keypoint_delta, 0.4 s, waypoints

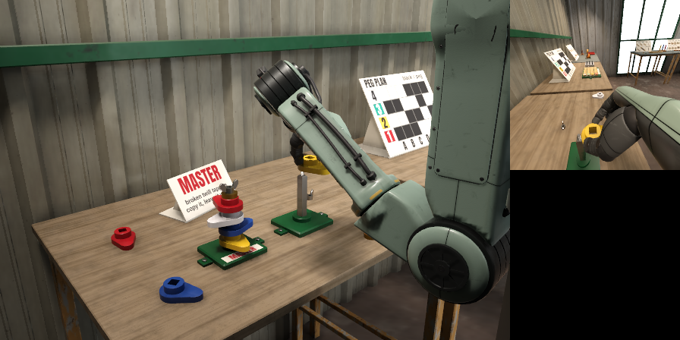R 111 251 852, -17 80 58, 95 -3 32, 17, tips 20 32 148, 21 81 150, 8 54 75, -14 52 68. Base. Camera 427, -1 31 95, 100 3 0

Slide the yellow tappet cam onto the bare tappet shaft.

R486508536516502501488502492t501517496i503482495m500500500r500500500 B500500500
